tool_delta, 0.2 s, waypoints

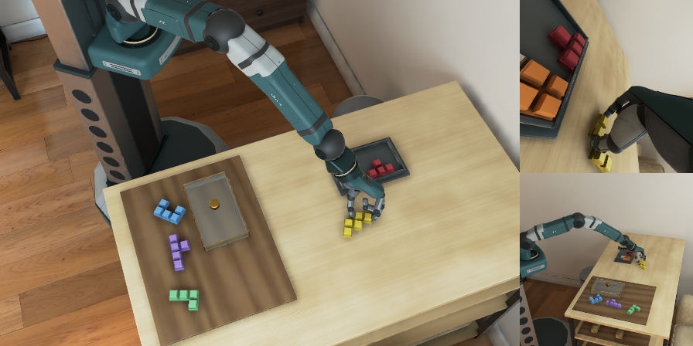R 238 1352 685, -7 92 -38, 98 0 -18, 26, tips 14 18 125, 15 75 125, 7 43 68. Base. Camera 1372, -2 86 51, 100 2 0

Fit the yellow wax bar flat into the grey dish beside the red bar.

R500500500499500500506t500496500i500504500m500500500 B501500500
